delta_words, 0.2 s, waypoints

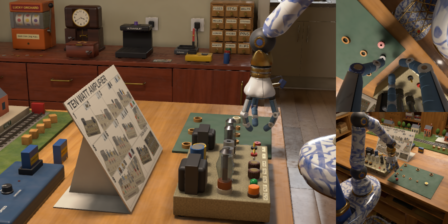R 266 497 1478, -1 100 -1, 6 -1 -100, 37, tips 0 -27 147, 23 13 147, -24 13 147. Base. Camera 594, 0 30 96, 100 0 0

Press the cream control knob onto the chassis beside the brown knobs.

R down 6 away 97 tipaway 1 open 1t500500500i500500500m500500500 B500500501
